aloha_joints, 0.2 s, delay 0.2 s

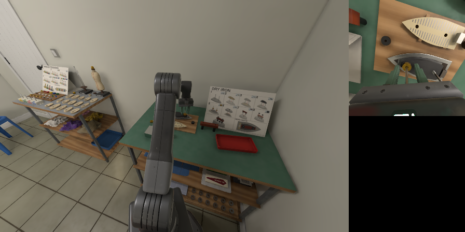R joints 24 53 51 0 76 169, 632 -327 63, 0 0 -100, 22 97 0, 40. Torso joints 346. Camera -84 -26 603, 77 -23 -60, -28 -96 0
[0.419, 0.933, 0.883, -0.004, 1.321, 2.949, 0.36, 0.346]

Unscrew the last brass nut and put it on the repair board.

[0.418, 0.933, 0.889, -0.003, 1.316, 2.949, 0.00, 0.346]
